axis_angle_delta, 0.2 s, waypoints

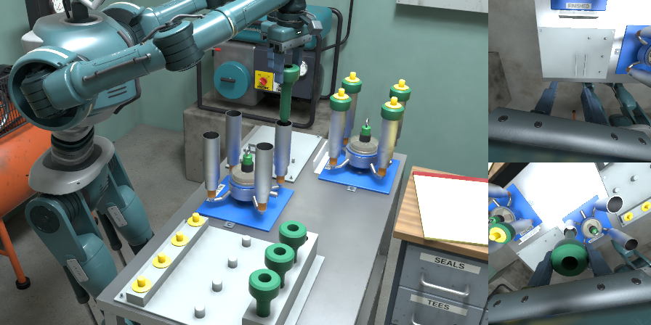R 538 3 335, 0 0 -100, -53 -85 0, 54. L 479 271 272, 1 -1 -100, -40 -92 0, 42. Base. Camera 650 -1209 783, -15 86 -49, 98 18 2

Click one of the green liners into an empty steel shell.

right position: 0.0 0.0 -2.5; rotation: 0.70 0.71 0.07 0.1; gripper: 4.5
left position: 0.0 0.0 0.0
base: 0.0 0.0 0.0
